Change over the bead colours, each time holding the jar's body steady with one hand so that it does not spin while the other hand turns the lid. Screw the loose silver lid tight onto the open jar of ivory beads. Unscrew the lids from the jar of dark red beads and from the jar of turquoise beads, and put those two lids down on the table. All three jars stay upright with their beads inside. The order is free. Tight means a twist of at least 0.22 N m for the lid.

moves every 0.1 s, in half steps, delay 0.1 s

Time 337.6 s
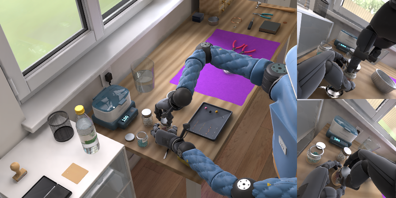C542 R492755501500600500440500580034t516521623i526570624m506573624r486542557e542706551 L492767500513544589599499485054t517488624i527417625m506418625r487460566e554730392

Lt499496500i500505500m500505500
Lt499501500i500505500m500501500
Rt507546480i498477492m500476490 Li499505500
Lt500499500i500501500m500501500
Rt508550475i498474491m500473488 Lt502477496i499510498m500512497r500500499
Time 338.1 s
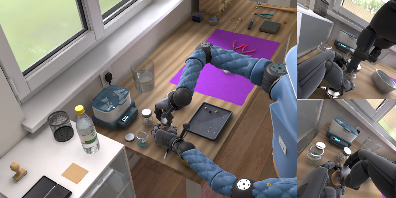C542 R492755501500600500440500580034t516521623i526570624m506572624r486542557e542706551 L492767500513544589599499485050t517488624i526423625m506421625r487460566e554730392

R502498500t509552473i498473490m500472487 Lt504456487i498521495m500522493r500500497
Lt507444475i498529491m500529488
Lt507446476r500500497
Lt507445475i497532490m500531488r500500497
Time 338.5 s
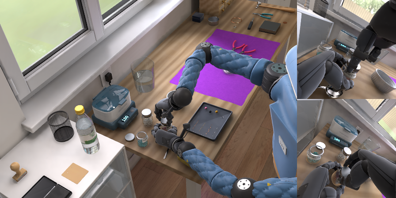C542 R492755501500600500440500580033t516521623i526570624m506572624r486542557e542706551 L492767500514544589599499485044t516483623i526424625m506423625r487460564e554730392

Lr500500497
Lm500531487r500500497
hold
R502500500 Lt508445474r500499497
R502506500
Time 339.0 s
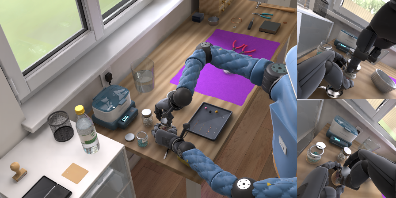C542 R492755501500600500440500580033t516521623i526570624m506572624r486542557e542706551 L492766500514544589599499485044t516484624i526424625m506423625r487460559e554730392

R502508500500492500500
R502508502500478500500 Lr500499499
R505508503500468500500
R505508503500464498500
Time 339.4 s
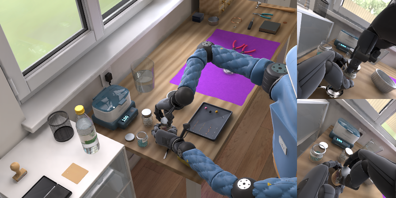C542 R492756501499600500431499573033t519521624i526570624m506571624r486542557e544706552 L492767500513544589599499485043t516483624i526424625m506423625r487458557e554730392

R502508502500464498500m500475489
R502506502502468500500
R505506503502478500500t501551473m500475489
hold
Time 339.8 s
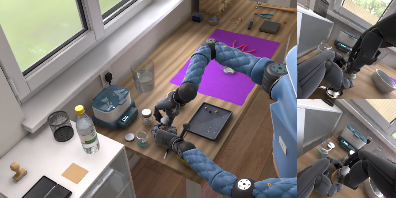C542 R492756501499600500416499554031t524522623i526570624m506570624r486542557e549706558 L492767500513544589599499486043t516484624i526425625m506424625r487458557e554730392

L507496497
hold
Rt498550474
R502506502502494500500
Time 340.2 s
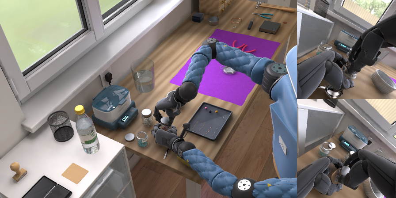C542 R492756501499600500415500553031t524522623i526570624m506571624r486542557e550706559 L492767500513544589599499486043t516484624i526425625m506424624r487458557e554731392

R503506504502490500500 Lt508444473i498530490m500529488r500499499
R505506503500488498500t497550474
R505506503500488498500
R504506501502488500500
